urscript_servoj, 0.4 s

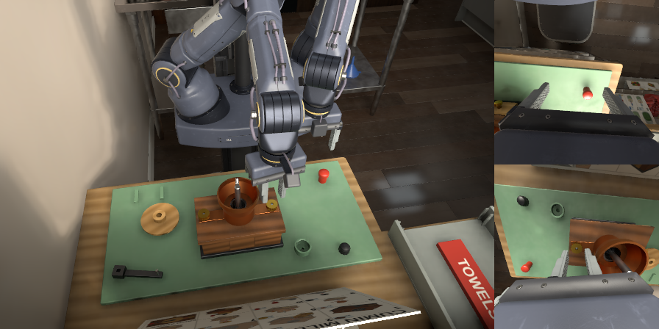R joints -61 64 -71 76 39 77 167, 512 -19 141, 0 0 -100, 17 -99 0, 31. L joints -46 20 -26 120 -13 50 29, 351 115 104, 0 0 -100, 1 100 0, 105. Torso joints 512. Base. Camera 977 -151 758, -67 11 -74, 17 99 0
servoj([-1.0720, 1.1183, -1.2341, 1.3338, 0.6858, 1.3475, 2.9109]) # right
rq_move(183) # right
servoj([-0.7978, 0.3556, -0.4585, 2.0909, -0.2260, 0.8680, 0.5052]) # left
rq_move(11) # left
set_torso([0.512])
set_base([0.000, 0.000, 0.0000])

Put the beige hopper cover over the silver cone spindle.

servoj([-1.0867, 1.0044, -1.3101, 1.2238, 0.6026, 1.5285, 2.8707]) # right
rq_move(144) # right
servoj([-0.7971, 0.3574, -0.4583, 2.0914, -0.2256, 0.8657, 0.5050]) # left
set_base([0.000, 0.000, 0.0001])
